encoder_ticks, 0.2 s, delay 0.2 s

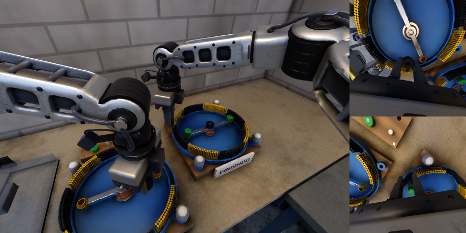R joints 105 18 -112 75 -72 78 -7, 517 -80 119, 0 0 -100, 87 -49 0, 24. L joints 109 17 -105 119 -78 74 161, 305 11 121, 0 0 -100, 89 -46 0, 28. Torso joints 411. Base. Camera 123 -18 446, 76 -16 -62, -20 -98 0
3241,2249,779,2907,1231,2930,1965,24,3289,2240,859,3404,1165,2886,3879,28,411,0,0,2048

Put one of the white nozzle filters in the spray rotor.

3240,2247,779,2905,1231,2931,1965,24,3289,2240,859,3403,1165,2886,3879,23,411,29,3,2162
